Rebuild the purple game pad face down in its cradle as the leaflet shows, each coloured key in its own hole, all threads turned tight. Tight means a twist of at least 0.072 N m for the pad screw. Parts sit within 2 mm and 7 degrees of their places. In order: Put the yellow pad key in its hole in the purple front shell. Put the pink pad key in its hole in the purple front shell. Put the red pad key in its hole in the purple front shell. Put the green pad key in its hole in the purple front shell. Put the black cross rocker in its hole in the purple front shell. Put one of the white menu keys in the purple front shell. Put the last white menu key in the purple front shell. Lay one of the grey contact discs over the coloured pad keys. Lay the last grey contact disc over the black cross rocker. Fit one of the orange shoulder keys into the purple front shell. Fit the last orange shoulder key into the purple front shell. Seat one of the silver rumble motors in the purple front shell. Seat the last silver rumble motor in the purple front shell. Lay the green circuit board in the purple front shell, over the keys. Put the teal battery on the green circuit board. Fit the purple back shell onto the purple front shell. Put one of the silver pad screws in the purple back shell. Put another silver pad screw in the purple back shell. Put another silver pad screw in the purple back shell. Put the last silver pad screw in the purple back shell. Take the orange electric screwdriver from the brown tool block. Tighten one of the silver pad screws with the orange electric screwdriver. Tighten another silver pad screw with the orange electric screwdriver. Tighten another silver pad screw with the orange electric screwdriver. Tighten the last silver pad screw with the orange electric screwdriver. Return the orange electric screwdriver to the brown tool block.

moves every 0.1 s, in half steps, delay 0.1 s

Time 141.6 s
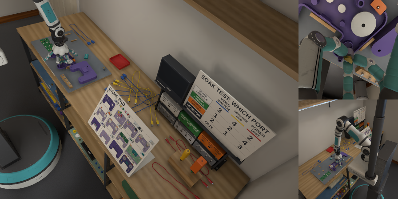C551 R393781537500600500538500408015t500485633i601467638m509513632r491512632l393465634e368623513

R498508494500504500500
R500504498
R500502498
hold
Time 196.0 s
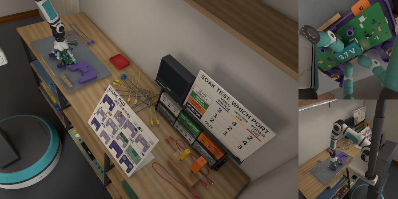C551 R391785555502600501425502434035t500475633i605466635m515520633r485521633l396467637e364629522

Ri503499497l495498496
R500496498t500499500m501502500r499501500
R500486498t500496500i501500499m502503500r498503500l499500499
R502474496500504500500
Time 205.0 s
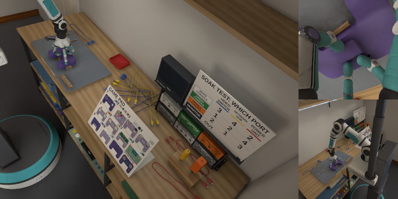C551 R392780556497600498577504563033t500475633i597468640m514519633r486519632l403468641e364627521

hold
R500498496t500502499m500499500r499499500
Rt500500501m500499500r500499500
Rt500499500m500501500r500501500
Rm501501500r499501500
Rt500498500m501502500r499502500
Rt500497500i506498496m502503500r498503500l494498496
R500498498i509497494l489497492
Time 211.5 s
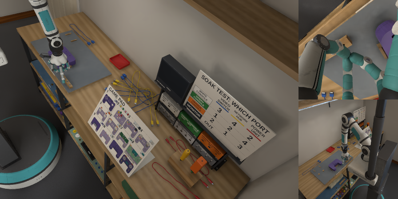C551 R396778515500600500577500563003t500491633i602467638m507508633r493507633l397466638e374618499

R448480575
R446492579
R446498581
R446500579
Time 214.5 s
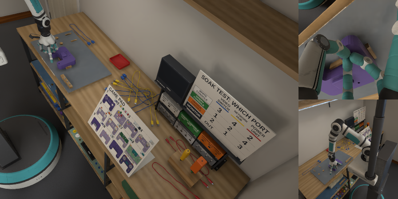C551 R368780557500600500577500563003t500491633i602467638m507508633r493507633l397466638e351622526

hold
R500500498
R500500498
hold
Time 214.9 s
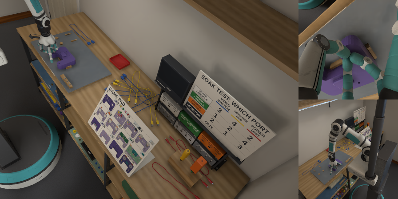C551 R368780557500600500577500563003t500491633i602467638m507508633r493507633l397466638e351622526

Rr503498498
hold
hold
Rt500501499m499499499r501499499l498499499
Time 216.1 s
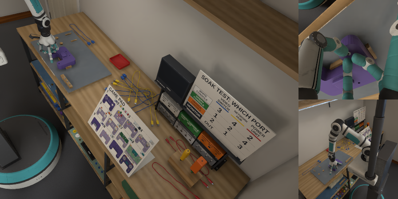C551 R368781557500600500577500563015t500485633i607465634m509512633r491512632l392465634e351622526

Ri507497493l496499496
hold
hold
R504490490t500499500i504499496m500501500
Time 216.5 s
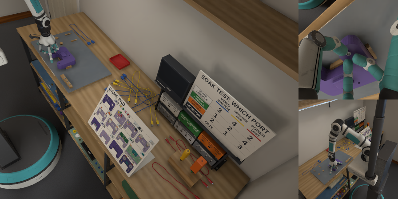C551 R368781557500600500577500563016t500484633i610464632m509513633r490513633l388464630e351622526

R512480482
R525480463i504499496
R538484445
R546490429
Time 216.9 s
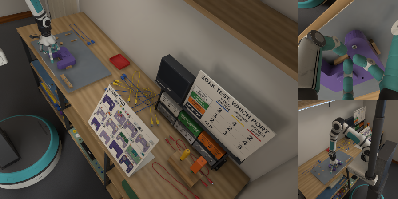C551 R372777551500600500577500564017t500484633i611464631m509513633r490513633l388464629e354619520

R552494421
R556498418i503499497
R556498418
R554498417500500498500
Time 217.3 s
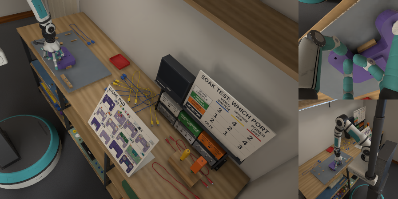C551 R382777537500600500577500564017t500483633i611464631m509513633r490513633l388464629e362617513

R554498417
R554498419
R552498421
R544498431
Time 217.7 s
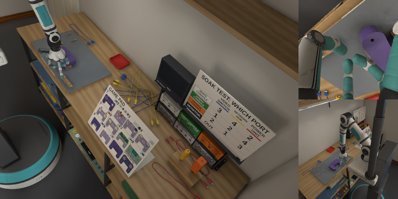C551 R396776517500600501577499564017t500483633i612464630m509513633r490513633l388464629e373616498

R536498445
R525500461
R517500472
R508502486
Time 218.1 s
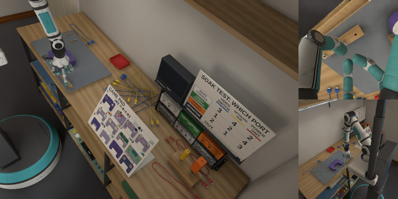C551 R403777506500600501577499564017t500483633i612464630m509513633r490513633l388464629e377616492

R502506496
R500506500
hold
R498500498
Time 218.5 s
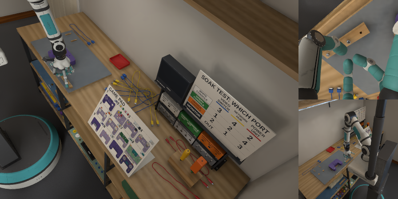C551 R404778505500600500577499564017t500483633i612464630m509513633r490513633l388464629e378617492

R498500498
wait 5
R498498500
hold
R498500498
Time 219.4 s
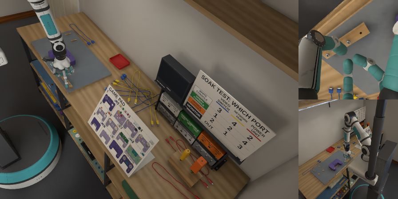C551 R404778505500600500577499564017t500483633i612464630m509513633r490513633l388464629e378618492

hold
hold
R498512498
R498526498
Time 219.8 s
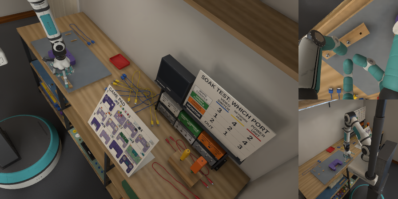C551 R404778505501600500577499564017t500483633i612464630m509513633r490513633l388464629e379619493

R498534498
R498538498
R500530500
R500518500
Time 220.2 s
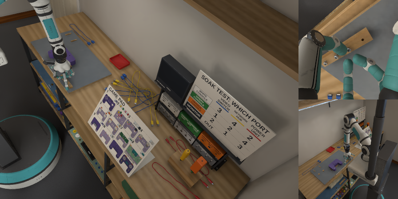C551 R404786505500600500577500564017t500483633i612464630m509513633r490513633l388464629e382624494

R498508498
hold
hold
Rt500502500i501500499m499498500r501499500
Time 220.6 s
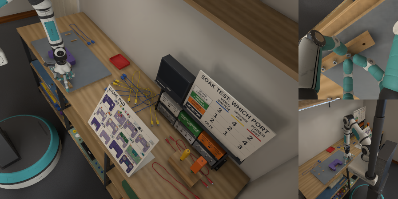C551 R404788505500600500577499564017t500483633i612464630m509513633r490513633l388464629e383626495

Rt500506500m497496500r503496500
Rm497496500
Rt500506500m497496500r503496500
Rt500506500m497496500r503496500
Rt500506500m497495500r503496500
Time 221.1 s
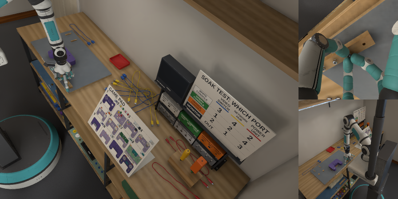C551 R404788505500600500577499564006t500490633i611464631m507509633r493509633l388464629e383626495

Rt500501499m499499499r501499499
Rt500502497i501500499m498498497r502498497l502501502
Ri499500501l504501504
Ri498500502l505502505
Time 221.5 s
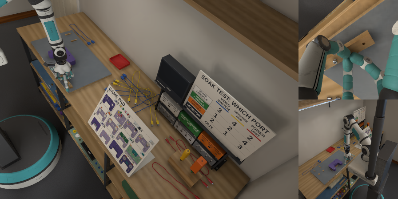C551 R404788505501600500577499564004t500492633i610464631m507508633r493508633l388464630e383626495

Ri498500502l506502505
R500498498l503501502
R500488498i498501501l501500501
R498474500l503501502
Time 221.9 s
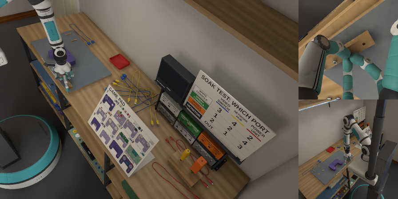C551 R404788505500600500577500564004t500492633i607465634m507508633r493508633l394466635e383625495

R494456508
R487444520l502501501
R475450541l502501501
R462464563
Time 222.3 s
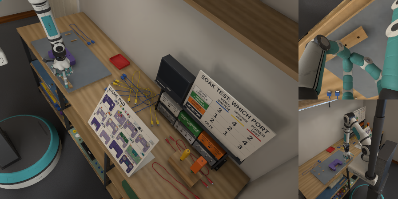C551 R402778508501600500577499564004t500492633i602467638m507508633r493508633l397467637e375617496

R458480575
R456492575
R462498565
R471498551
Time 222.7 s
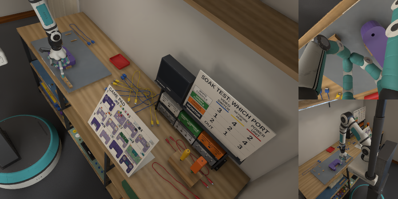C551 R394775523501600500577499564004t500492633i602467638m507508633r493508633l398467638e368615503

R479498535
R485500522
R492504508
R498506500
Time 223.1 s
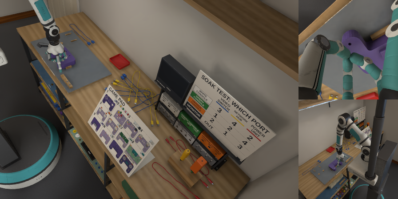C551 R389775532501600500577500563004t500492633i602467638m507508633r493508633l398467638e364616509

R502504498
R502502498
hold
hold
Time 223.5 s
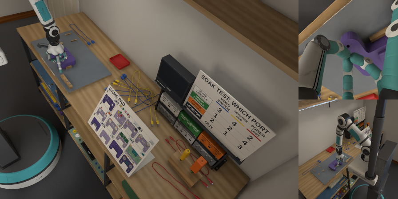C551 R389776532500600500577500564004t500492633i602467638m507508633r493508633l398467638e365617509

hold
R500508496
R500518496
R498518498
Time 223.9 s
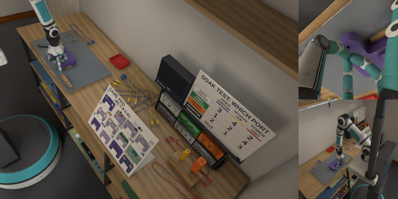C551 R389778532500600500577500564004t500492633i602467638m507508633r493508633l398467638e366618510

R498512498
R500506496
hold
R500500498
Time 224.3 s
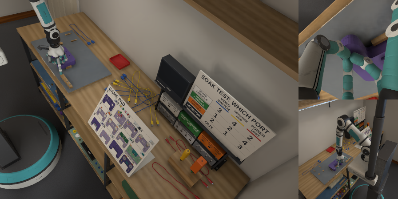C551 R389780532500600500577499564004t500492633i602467638m507508633r493508633l398467638e367620511

R500500500
hold
R498500498
hold
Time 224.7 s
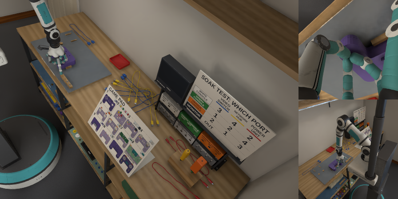C551 R389780532500600500577499564004t500492633i602467638m507508633r493508633l398467638e367620511

R498500496
hold
hold
R502498498
hold
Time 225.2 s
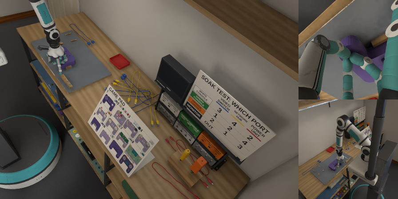C551 R388781532501600500577499564004t500492633i602467638m507508633r493508633l398467638e367620511

R500500498
hold
hold
hold
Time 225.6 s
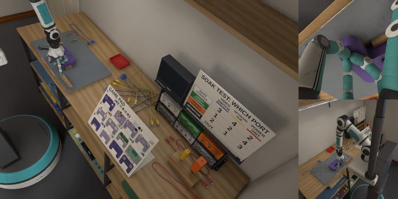C551 R389781532500600500577499564004t500492633i602467638m507508633r493508633l398467638e367621512

Rt500501500i502499498m499499499r501499499
Rt500501500i501500500m500499500r500499500
Rt500499500m500501500r500501500
Rm501501500r499501500
Rt500498500m501502500r499502500
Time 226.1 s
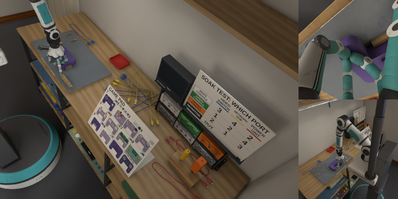C551 R389781532500600500577499564004t500492633i602467639m507508633r492508633l398467638e367621512

Rt500494500i505498496m502504500r498504500l495498497
Rt500493500i507497494m502504500r498505500l492497494
Ri508497493r499503500l492497494
Rl495498496
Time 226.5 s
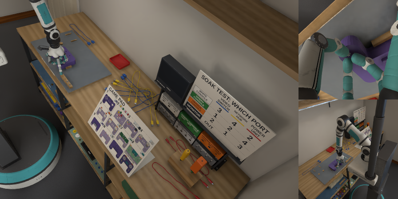C551 R389781532500600500577499564014t500485633i607465634m509512633r491512633l392465633e367621512

Ri504499496
Rl497499497
hold
hold
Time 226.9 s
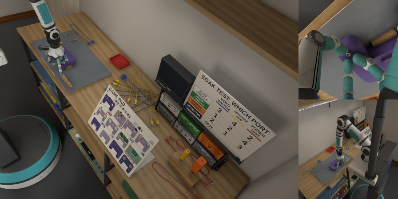C551 R389781532500600500577499564016t500484633i612464630m510513633r490513633l388464630e367621512

R502490490500502502500
R508480482500508502500
R521480465500514500500
R532484445500518500500
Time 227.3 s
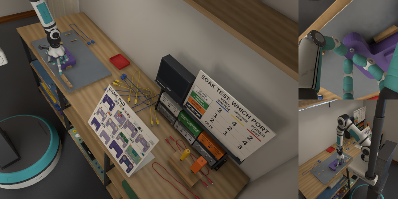C551 R390778530500600500580500560016t500484633i612464629m510513633r490513633l388463629e367619510

R540488431500522500500
R546494421500526500500
R546498419500528500500
R544498423500526498500
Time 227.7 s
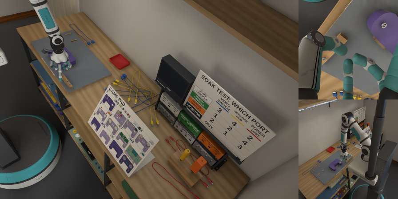C551 R401777512499600501591500542016t500484633i612464629m510513633r490513633l388463629e375617496

R538498435498522498500
R531498447498518500500
R521498461500514500500
R513500474500508500500
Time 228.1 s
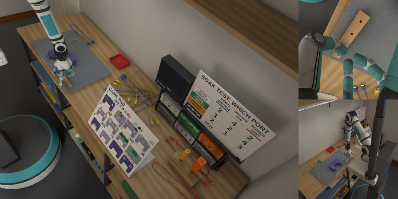C551 R408776501500600500595500530016t500484633i612464629m510513633r490513633l388463629e378617489

R506504488
R500506496
R498506498
hold
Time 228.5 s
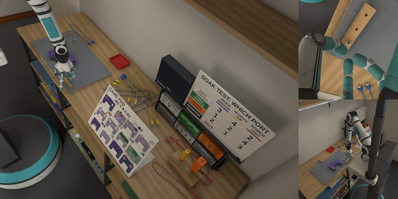C551 R409778499500600500596500528016t500484633i612464629m510513633r490513633l388463629e380618487

R500500500
hold
hold
hold
R498512498500506498500
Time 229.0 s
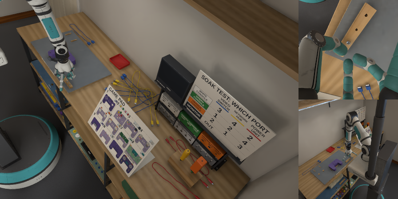C551 R409778499500600500596500528016t500484633i612464629m510513633r490513633l388463629e380618487

R500526498500510498500
R500536498500508500500
R498538498
R498530498500502500500
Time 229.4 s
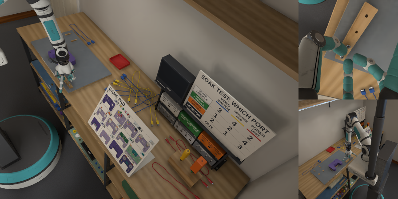C551 R409784499500600500597500522016t500484633i612464629m510513633r490513633l388463629e385624489

R498518500
R498508500
hold
hold
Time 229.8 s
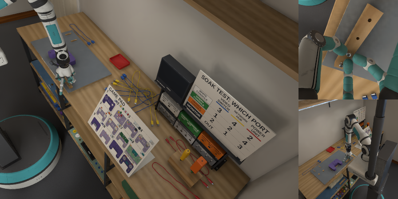C551 R409788499500600500598500522016t500484633i612464629m510513633r490513633l388463629e386627490

Rt500502500m498498500r501498500
Rt500505500m496496500r503496500
Rt500505500
Rt500505499m497495499r504496499
Rt500505499m497495499r504496499
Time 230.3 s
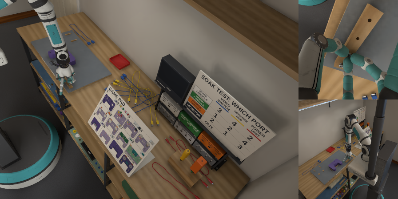C551 R409788499500600500598500522007t500489633i612464629m507509633r493509633l388463629e386627490

Rt500505500m496495500r504496499
Rt500500501m498498500r503497500
Rt500502498i499500501m498498497r502498498l501501501
Ri497501503l505502504
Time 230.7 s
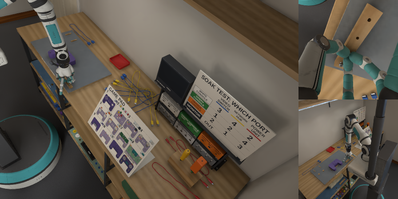C551 R409788499500600500598500522003t500490634i612464629m506507635r494507634l388463629e386626490

Rt500503497i496501504m498499497r501499498l506502505
Ri494502505l506502505
Ri494502505l505501504
Rl505501504
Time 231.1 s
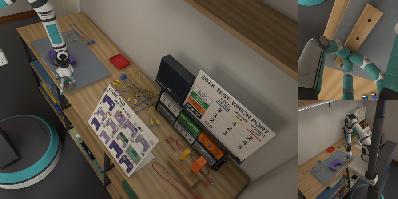C551 R409788499500600500598500522003t500490633i607465634m506507633r494507633l394466635e386627490

R500498498i495502503
R500488498
R498472500i498501502
R494454512500508500500
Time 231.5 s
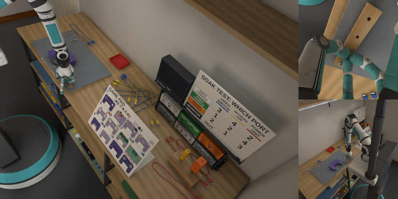C551 R409786499500600500598500522003t500491633i602467638m507507633r494507633l398466638e386626489

R491444530500516500500
R486450558500522500500
R480466581500526500500i501500499
R477482593500528500500
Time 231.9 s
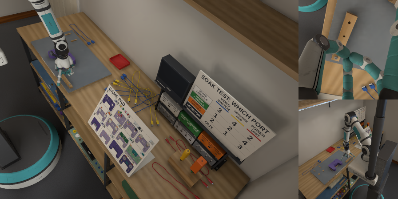C551 R407776508500600500600500508003t500491633i602467638m507507633r494507633l398467638e378618492

R475492595500528500500
R475498595502530500500i499500500
R475500593502530500500
R477498593502528500500
